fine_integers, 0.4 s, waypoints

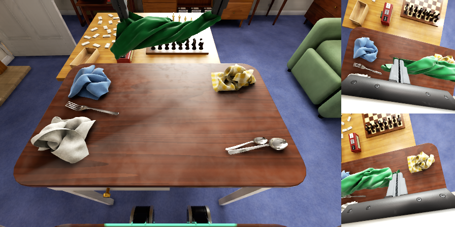R 553 -117 1091, 42 0 -91, 1 -100 0, 2. L 553 122 1090, 42 0 -91, 0 -100 0, 2. Base. Head 0 54. Camera 113 0 1260, 58 0 -81, 0 -100 0
55288,-11733,109095,-30668,-97,-6803,193,55260,12155,108970,30679,-40,6741,162,0,0,0,2,9497

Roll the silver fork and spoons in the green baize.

54173,-11244,107329,-29950,-113,-6637,349,53965,11539,111005,30322,57,6927,419,-9,-1,1,22,9517
